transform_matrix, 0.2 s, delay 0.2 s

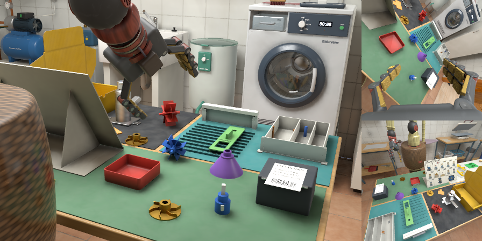R 289 -322 277, 73 -17 -67, 45 -62 64, 120. Base. Camera -450 -507 491, 92 19 -34, 21 -98 2
matrix: 0.519 0.450 0.726 0.289 0.768 -0.619 -0.165 -0.322 0.375 0.643 -0.667 0.277; gripper: 0.120
base: 0.000 0.000 0.000

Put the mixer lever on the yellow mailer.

matrix: -0.023 0.733 0.680 0.361 0.995 0.083 -0.055 -0.275 -0.097 0.675 -0.731 0.277
